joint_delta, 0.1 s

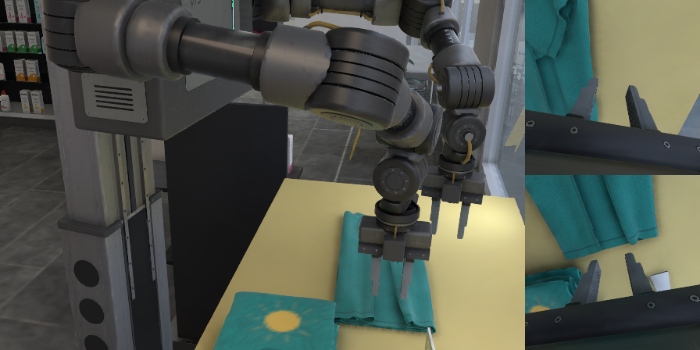R joints 86 6 -117 92 -63 -4 -102, 477 -66 880, 0 0 -100, 99 15 0, 36. L joints 89 17 -121 85 -59 2 68, 544 176 886, -1 0 -100, 100 0 -1, 40. Torso joints 829. Base. Camera 597 -929 1432, -35 86 -38, 93 37 0

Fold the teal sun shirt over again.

R498476501480501503487500 L500503500502501499500500 B500500483
